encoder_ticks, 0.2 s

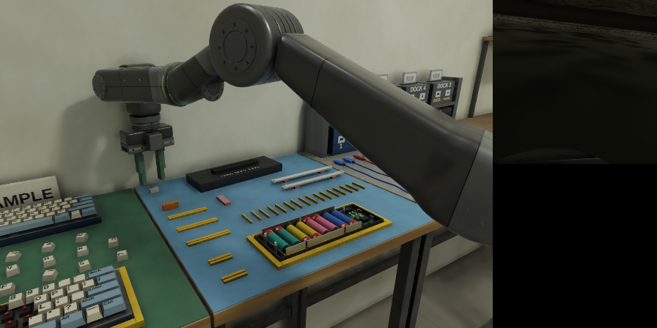R joints -24 73 20 0 87 12, 779 242 40, 0 0 -100, 20 -98 0, 36. Torso joints 429. Base. Camera 17 410 337, 82 -46 -34, -50 -87 -2
1780,2876,2279,2048,3033,2187,36,429,0,0,2048

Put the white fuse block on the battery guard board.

1781,2874,2282,2048,3031,2186,36,429,0,0,2048
